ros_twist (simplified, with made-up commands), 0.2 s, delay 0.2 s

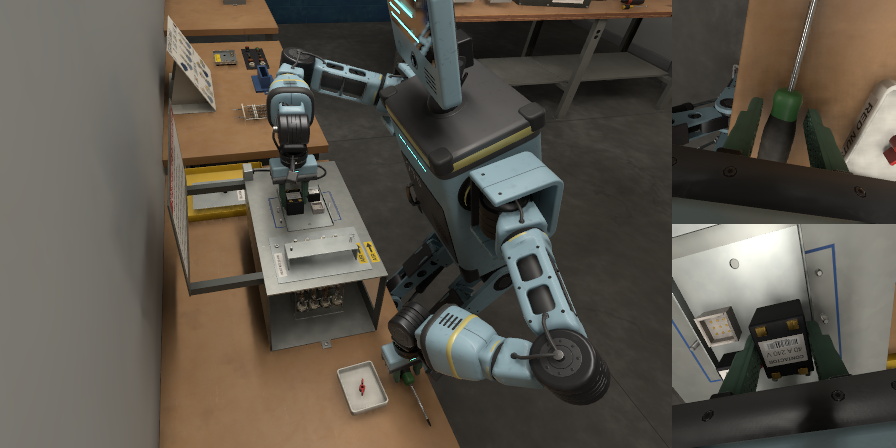R 436 -70 992, 0 0 -100, 100 -1 0, 44. L 248 348 761, -14 0 -99, 99 5 -14, 42. Base. Camera 618 822 1715, -24 -71 -66, -96 27 6

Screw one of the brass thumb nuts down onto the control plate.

right_twist: {linear: {x: -0.006, y: 0.008, z: 0.064}, angular: {x: 0.00, y: 0.00, z: 0.31}}
right_gripper: {position: 0.034}
left_twist: {linear: {x: 0.013, y: 0.002, z: 0.103}, angular: {x: 0.00, y: 0.00, z: 0.00}}
left_gripper: {position: 0.042}
cmd_vel: {linear: {x: 0.000, y: 0.000}, angular: {z: 0.00}}
